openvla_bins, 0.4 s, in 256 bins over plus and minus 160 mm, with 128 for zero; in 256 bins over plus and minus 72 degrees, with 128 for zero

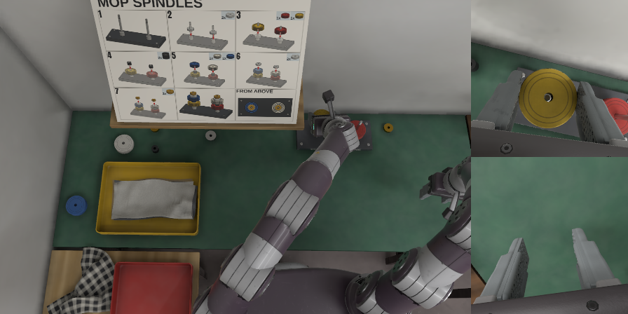R 550 107 1182, 0 33 94, -98 -18 7, 49. L 254 -117 1249, -4 -32 95, 100 -6 2, 58. Base. Camera 1287, -1 -32 -95

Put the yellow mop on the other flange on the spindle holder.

128 128 128 128 128 128 134 128 129 132 128 128 128 130 128 128 128
